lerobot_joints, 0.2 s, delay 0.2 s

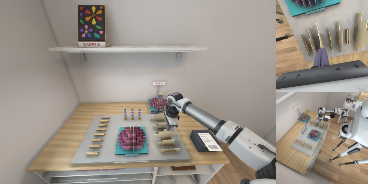R joints 83 99 -87 110 -80 90 -62, 655 -212 127, 0 0 -100, 100 0 0, 0. Torso joints 642. Base. Camera 261 -4 620, 87 -3 -49, -4 -100 0
{"j1.pos": 82.6, "j2.pos": 99.4, "j3.pos": -86.5, "j4.pos": 109.8, "j5.pos": -79.9, "j6.pos": 90.3, "j7.pos": -62.4, "grip.pos": 0, "t1.pos": 642.4, "forward.pos": 0.0, "left.pos": 0.0, "turn_left.pos": 0.0}

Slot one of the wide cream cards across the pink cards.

{"j1.pos": 78.9, "j2.pos": 104.2, "j3.pos": -78.5, "j4.pos": 110.2, "j5.pos": -72.7, "j6.pos": 95.8, "j7.pos": -69.3, "grip.pos": 0, "t1.pos": 642.4, "forward.pos": 0.0, "left.pos": -0.1, "turn_left.pos": 0.0}
